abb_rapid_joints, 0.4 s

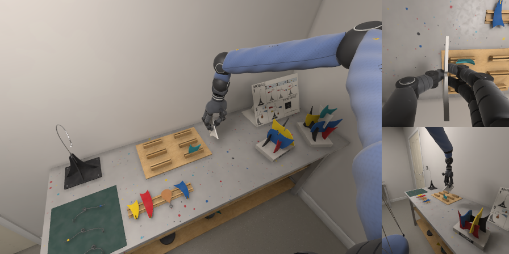R joints 97 44 -116 90 -65 7 42, 826 -333 230, 1 7 -100, -9 99 7, 0, tips 0 -12 176, 15 11 177, -15 11 177. Torso joints 901. Base. Head -15 43. Camera 139 -29 922, 70 -19 -69, -26 -97 0
MoveAbsJ [96.9,43.7,-115.9,90.5,-65.4,6.7,42.0], vmax, fine, tool0;
g_MoveTo 0.0;
Set_thumb [0.0,-11.7,175.6];
Set_index [15.2,10.6,177.3];
Set_middle [-15.2,10.7,177.4];
Set_torso [901.2];
Set_base [0.0,0.0,0.0];
Set_head [-14.9,43.0];

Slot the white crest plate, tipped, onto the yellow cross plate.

MoveAbsJ [103.4,45.5,-125.6,93.2,-67.8,0.2,10.0], vmax, fine, tool0;
g_MoveTo 0.1;
Set_thumb [0.0,10.4,163.9];
Set_index [15.2,-7.0,169.1];
Set_middle [-15.2,-6.3,169.4];
